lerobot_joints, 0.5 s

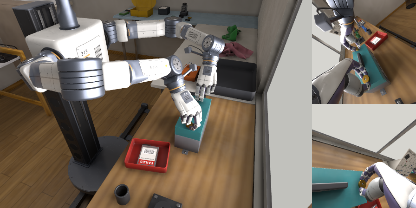R joints 110 21 -114 99 70 -82 111, 591 -88 136, 0 1 -100, 86 -52 0, 18, tips 12 29 124, 24 61 125, 6 63 125, -10 41 57, -22 41 52. L joints 89 36 -88 80 116 -66 -48, 592 97 136, 0 0 -100, -5 100 0, 18, tips 19 -30 124, 24 -65 125, 6 -62 125, -10 -42 57, -22 -41 51. Torso joints 569. Base. Camera 692 -637 659, -31 72 -62, 93 37 -3
{"right_j1.pos": 109.7, "right_j2.pos": 21.4, "right_j3.pos": -113.7, "right_j4.pos": 99.2, "right_j5.pos": 69.9, "right_j6.pos": -82.4, "right_j7.pos": 111.2, "right_grip.pos": 19, "right_thumb_x.pos": 11.6, "right_thumb_y.pos": 29.0, "right_thumb_z.pos": 123.7, "right_index_x.pos": 23.8, "right_index_y.pos": 61.0, "right_index_z.pos": 124.9, "right_middle_x.pos": 6.4, "right_middle_y.pos": 62.7, "right_middle_z.pos": 124.5, "right_ring_x.pos": -9.6, "right_ring_y.pos": 41.3, "right_ring_z.pos": 57.0, "right_little_x.pos": -21.5, "right_little_y.pos": 40.8, "right_little_z.pos": 51.9, "left_j1.pos": 89.2, "left_j2.pos": 36.1, "left_j3.pos": -87.6, "left_j4.pos": 80.0, "left_j5.pos": 115.8, "left_j6.pos": -65.5, "left_j7.pos": -48.4, "left_grip.pos": 19, "left_thumb_x.pos": 18.9, "left_thumb_y.pos": -30.5, "left_thumb_z.pos": 123.9, "left_index_x.pos": 23.8, "left_index_y.pos": -64.7, "left_index_z.pos": 125.5, "left_middle_x.pos": 5.7, "left_middle_y.pos": -62.1, "left_middle_z.pos": 124.6, "left_ring_x.pos": -9.6, "left_ring_y.pos": -41.5, "left_ring_z.pos": 57.0, "left_little_x.pos": -21.5, "left_little_y.pos": -40.8, "left_little_z.pos": 51.4, "t1.pos": 569.4, "forward.pos": 0.0, "left.pos": 0.0, "turn_left.pos": 0.0}

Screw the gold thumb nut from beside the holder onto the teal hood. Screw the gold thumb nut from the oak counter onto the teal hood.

{"right_j1.pos": 107.1, "right_j2.pos": 11.4, "right_j3.pos": -112.6, "right_j4.pos": 84.3, "right_j5.pos": 83.0, "right_j6.pos": -99.6, "right_j7.pos": 135.2, "right_grip.pos": 3, "right_thumb_x.pos": 19.9, "right_thumb_y.pos": 42.9, "right_thumb_z.pos": 120.7, "right_index_x.pos": 22.6, "right_index_y.pos": 56.2, "right_index_z.pos": 123.4, "right_middle_x.pos": 5.7, "right_middle_y.pos": 55.5, "right_middle_z.pos": 122.1, "right_ring_x.pos": -10.6, "right_ring_y.pos": 42.2, "right_ring_z.pos": 56.0, "right_little_x.pos": -21.3, "right_little_y.pos": 41.0, "right_little_z.pos": 51.0, "left_j1.pos": 87.4, "left_j2.pos": 24.6, "left_j3.pos": -83.4, "left_j4.pos": 60.9, "left_j5.pos": 122.2, "left_j6.pos": -90.7, "left_j7.pos": -85.3, "left_grip.pos": 3, "left_thumb_x.pos": 12.1, "left_thumb_y.pos": -42.4, "left_thumb_z.pos": 120.1, "left_index_x.pos": 22.9, "left_index_y.pos": -56.8, "left_index_z.pos": 123.4, "left_middle_x.pos": 6.4, "left_middle_y.pos": -57.3, "left_middle_z.pos": 123.0, "left_ring_x.pos": -10.7, "left_ring_y.pos": -42.4, "left_ring_z.pos": 56.4, "left_little_x.pos": -21.2, "left_little_y.pos": -41.0, "left_little_z.pos": 51.1, "t1.pos": 569.9, "forward.pos": 0.1, "left.pos": 0.2, "turn_left.pos": 0.0}
